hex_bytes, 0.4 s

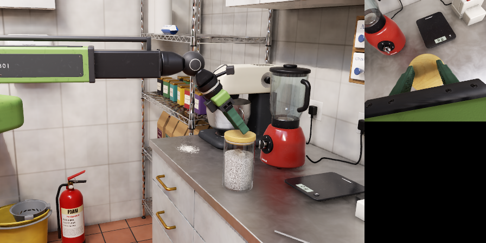R 189 300 1165, 61 78 14, 23 0 -97, 55. Camera 504, 0 24 97, 100 -2 0

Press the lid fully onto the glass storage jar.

7DD8008527FF7737FF9A1
